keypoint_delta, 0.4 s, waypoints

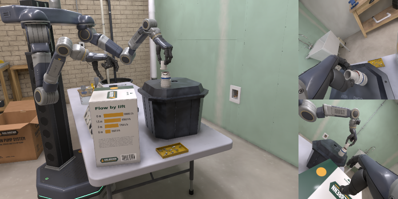R -209 172 1083, 38 91 17, 83 -42 37, 67, tips 15 6 125, 24 88 125, 7 87 125, -10 40 66, -21 39 59. L 76 147 1245, 0 100 0, -71 0 71, 25, tips 15 -26 124, 24 -65 125, 7 -67 125, -10 -43 56, -22 -42 50. Base. Camera 1107, -1 28 96, 100 4 0

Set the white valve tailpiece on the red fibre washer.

R500500500496502497504498501t501499499i500500501m499500500r500500500l500500500 L500500499510499490489499511t502478494i498511497m499511497r500501500l501501501 B500500500
